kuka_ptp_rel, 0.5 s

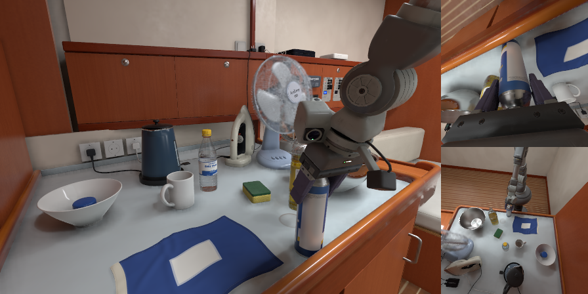R joints -23 8 8 142 -16 5 15, 364 195 135, 38 22 -90, -50 86 0, 60. Torso joints 120. Camera -50 299 331, 95 19 -25, 19 -98 -2

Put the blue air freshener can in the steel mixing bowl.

PTP_REL {A1 6.41, A2 -3.34, A3 6.78, A4 -1.94, A5 6.51, A6 5.29, A7 -6.28}
GRIP(50.5)
